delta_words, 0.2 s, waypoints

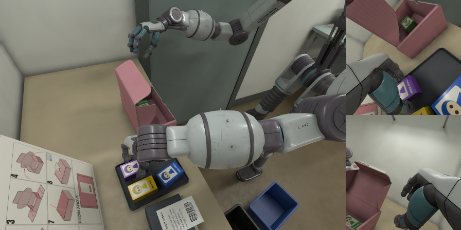R -111 473 784, -36 71 -60, -57 -68 -46, 52, tips 22 22 153, 30 94 154, 5 94 154. L -91 639 321, -15 96 -23, 49 -13 -86, 56, tips 21 -19 153, 29 -93 154, 6 -97 154. Base. Camera 1474, 5 75 66, 100 -7 0

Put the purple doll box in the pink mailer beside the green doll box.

R left 1t500500500i500500500m500501500 L down 3 tipaway 0 close 5t501495500i500501500m500501500 B500500500
